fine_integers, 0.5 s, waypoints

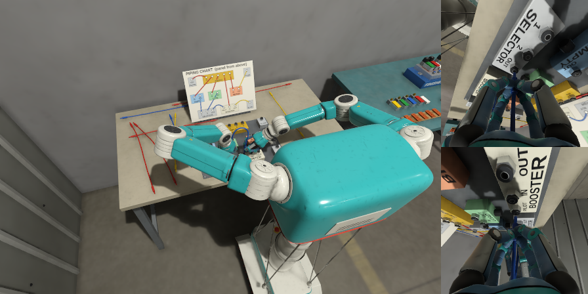R 406 158 95, 12 65 -75, -66 62 43, 1, tips 0 -1 120, 6 0 123, 0 13 121, -12 0 121. L 405 251 93, 17 -25 -95, 16 96 -22, 4, tips 0 7 122, 8 0 122, 0 -10 122, -9 0 122. Base. Camera -289 493 1075, 59 -17 -79, -26 -97 1
40617,15785,9470,-8797,24963,8651,67,0,-140,12004,623,0,12285,0,1267,12058,-1159,0,12070,40535,25102,9250,2021,29229,-3544,414,0,748,12159,826,0,12191,0,-1006,12250,-928,0,12242,0,0,0

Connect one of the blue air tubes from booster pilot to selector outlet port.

40645,15777,8096,-8794,24974,8645,0,0,1280,10902,-2197,0,9972,0,-1131,10458,1240,0,10369,40452,25102,8113,2043,29263,-3415,0,-100,-1464,10545,-2474,-200,9191,-100,2694,8650,2671,-200,8643,21,-3,5
